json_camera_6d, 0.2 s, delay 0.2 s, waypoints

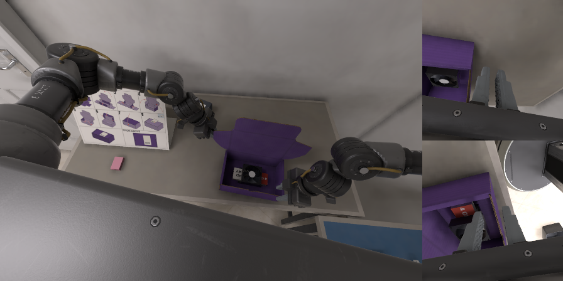R 249 190 632, -25 44 86, -20 85 -49, 30. L 20 -22 736, 48 44 76, 20 -90 40, 10. Base. Camera 1551, 0 -50 -86
{"right": {"position": [0.249, 0.190, 0.632], "rotation": [0.947, 0.296, 0.128, -0.198, 0.847, -0.494], "gripper": 0.030}, "left": {"position": [0.020, -0.022, 0.736], "rotation": [-0.855, 0.042, 0.517, 0.195, -0.897, 0.396], "gripper": 0.010}, "base": [0.000, 0.000, 0.000]}

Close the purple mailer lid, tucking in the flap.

{"right": {"position": [0.209, 0.195, 0.647], "rotation": [0.946, 0.297, 0.128, -0.199, 0.847, -0.493], "gripper": 0.030}, "left": {"position": [0.020, -0.022, 0.735], "rotation": [-0.854, 0.043, 0.518, 0.193, -0.898, 0.394], "gripper": 0.010}, "base": [0.000, 0.000, -0.001]}
